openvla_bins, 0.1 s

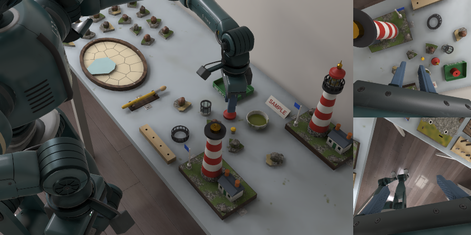R -147 205 729, 1 68 73, -26 71 -65, 110. L 145 -39 1195, 0 68 74, -8 -73 68, 29. Base. Camera 1850, -1 -68 -73

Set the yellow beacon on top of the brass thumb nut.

128 128 128 128 128 128 255 131 129 137 128 117 117 68 128 128 128
